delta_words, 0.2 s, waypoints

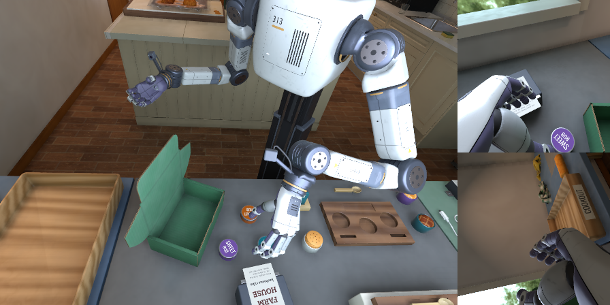R -249 403 680, 12 -53 -84, -77 48 -42, 54, tips 15 13 124, 21 81 125, 4 83 125, -12 83 122, -27 85 109. L 112 539 272, -51 86 1, -7 -5 100, 76, tips 15 -2 125, 21 -93 126, 4 -92 125, -12 -93 122, -27 -91 109. Base. Camera 696, 6 70 71, 100 -8 0

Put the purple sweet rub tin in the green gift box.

R right 14 down 14 near 4 tipnear 6 ccw 5 tipright 16 close 12t500505500i500492500m500492500r500492500l500492500 L left 45 down 75 away 10 tipnear 3 ccw 2 tipright 17 open 1t500500500i500501500m500500500r500501500l499497499 B500500500
